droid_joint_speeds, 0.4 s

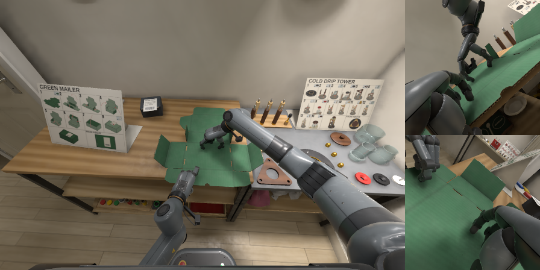R joints 43 28 -44 74 81 -66 -55, 593 -45 814, -1 4 -100, 6 100 4, 41, tips 18 8 117, 27 86 120, 6 44 75, -13 40 66. L joints -28 12 -38 107 -63 -19 62, 423 43 796, 49 -13 -86, -83 22 -51, 27, tips 17 -16 108, 27 -76 109, 6 -44 75, -13 -40 67. Torso joints 682. Base. Head 0 49. Camera 122 0 1435, 66 0 -75, 0 -100 0

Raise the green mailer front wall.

[-0.01, 0.00, 0.00, 0.01, 0.00, 0.01, 0.00, 0.55, -0.001, -0.003, 0.001, 0.000, 0.000, 0.000, 0.000, 0.000, 0.000, 0.000, 0.000, 0.000, 0.26, 0.21, -0.18, 0.19, 0.61, -0.46, -0.34, 0.72, 0.000, 0.000, 0.000, 0.000, 0.000, 0.000, 0.000, 0.000, 0.000, 0.000, 0.000, 0.000, -0.001, 0.000, 0.000, 0.000, 0.00, 0.00]
